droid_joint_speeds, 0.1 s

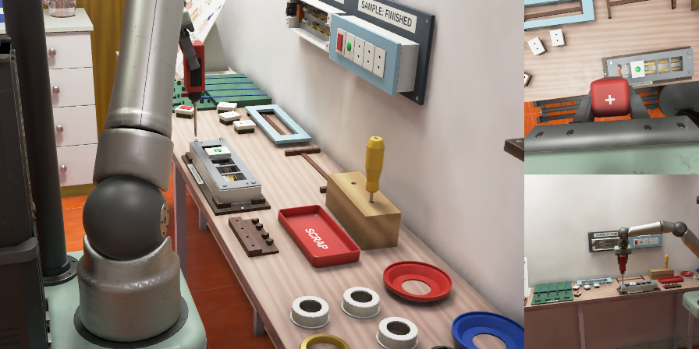R joints -66 37 18 62 -30 81 86, 264 595 241, 32 -2 -95, -3 -100 1, 42. Torso joints 412. Base. Camera -53 -848 619, 29 87 -40, 95 -31 3

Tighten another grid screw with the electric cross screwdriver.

[-0.02, -0.02, -0.03, 0.11, -0.04, -0.09, 0.06, 0.74, 0.000, 0.000, 0.000, 0.00]
